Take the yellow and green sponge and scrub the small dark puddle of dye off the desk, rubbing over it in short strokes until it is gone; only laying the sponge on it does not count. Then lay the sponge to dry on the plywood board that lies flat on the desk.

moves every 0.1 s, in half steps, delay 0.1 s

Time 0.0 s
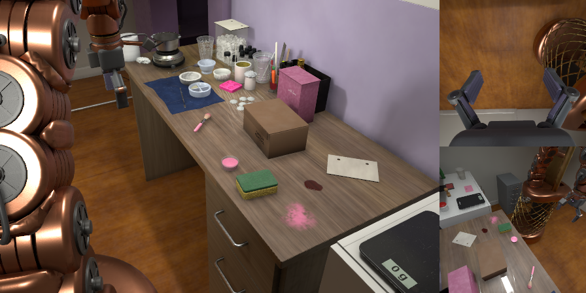C535 R436604448500600500546500411096e442516394

hold
R517506496501502498500
R540512490502502494500
R567518484504504491500
R585522480504504489500
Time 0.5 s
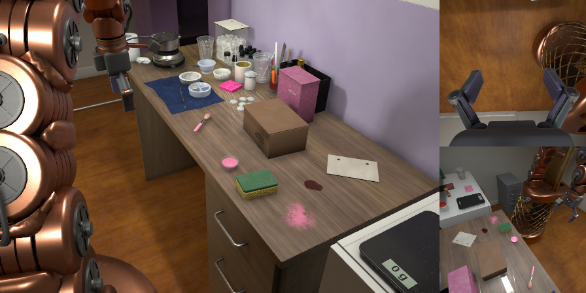C535 R444607446504600502545500411096e446516393

R598526477505506487500
R601526478506506485500
R600526477506506485500
R600530477506506485500
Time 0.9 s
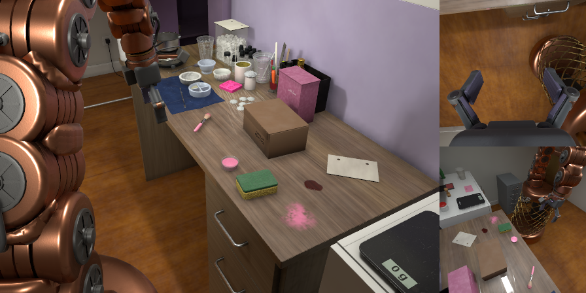C535 R465613442513599505541499409096e454516389

R600534477506506485500
R600538477506506485500
R598540477506506485500
R595542478506506485500
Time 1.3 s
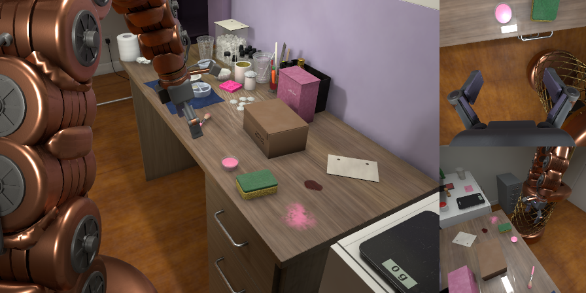C535 R485620437523597508537499407096e462519388

R591548478506506485500
R588550479506506485500
R579548484506506485500
R567548484505504487500
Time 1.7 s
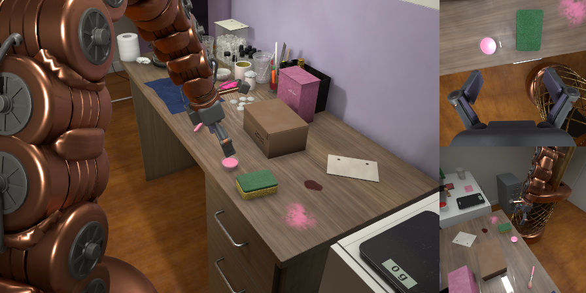C535 R504631433533594511533500406096e467526390

R551542486504504489500
R540534490504504491500
R526522495
R511510500
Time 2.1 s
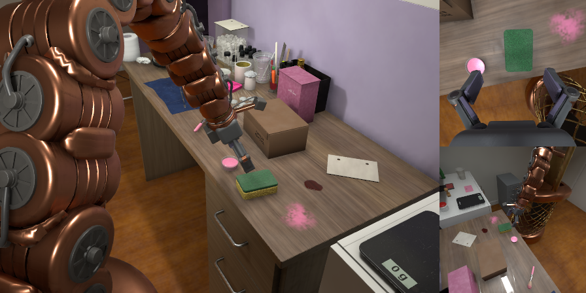C535 R513638431538592512530499405096e469532393

hold
hold
R500502500
R511514494
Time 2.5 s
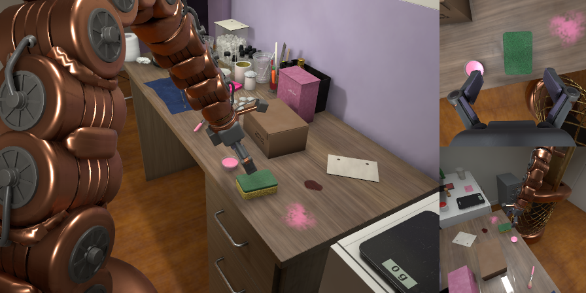C535 R513639431539591512530500405096e469533393

R522532487500500500494
R528548490
R527558496500500500490
R523556503
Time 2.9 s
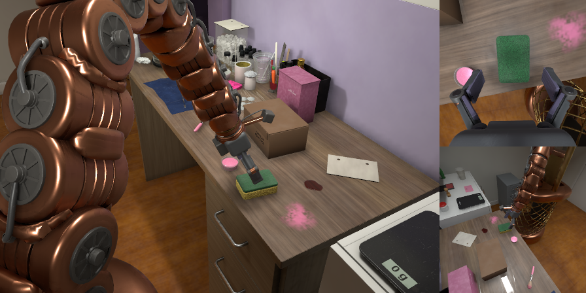C535 R518648429538592511530499405086e473540396

R517546505
R512536503
R510526502501498498460
R506514502503498499460
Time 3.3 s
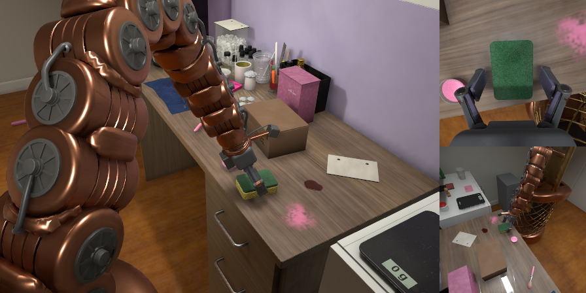C535 R521656430539591512531499405083e476547399

R504506501502500501460
hold
hold
hold
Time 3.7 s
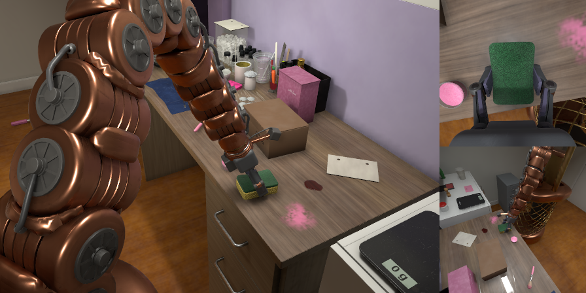C535 R522657430538591512531500405055e476547399

hold
hold
hold
R503484503
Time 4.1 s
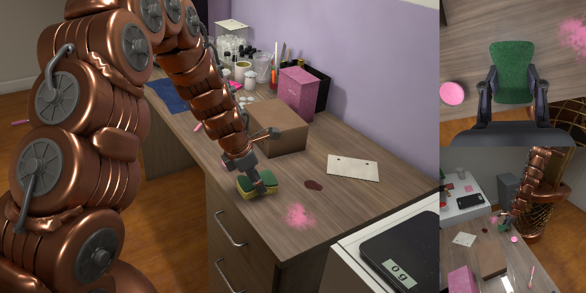C535 R522657430539591512531500405045e476547399

R510466508500502500500e513474490
R527458519500512500500e527474496
R548464530500522500500
R565480541500528500500
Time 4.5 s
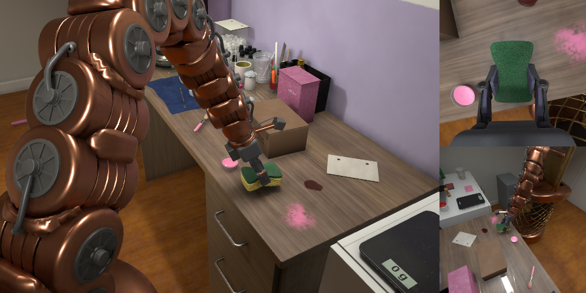C535 R525650433539592510525500403045e479543398

R571492548501530498500
R566506544499528497500
R558514538499526497500
R543528528501518498500
